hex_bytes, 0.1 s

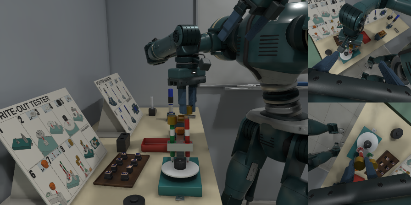R 93 178 749, 1 100 -1, -78 0 -63, 27. L 213 -26 683, -43 74 51, 77 1 64, 110. Base. Camera 402, -1 20 98, 100 3 0

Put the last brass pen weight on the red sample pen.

807803803800800800FFF800800800800800800000800800800
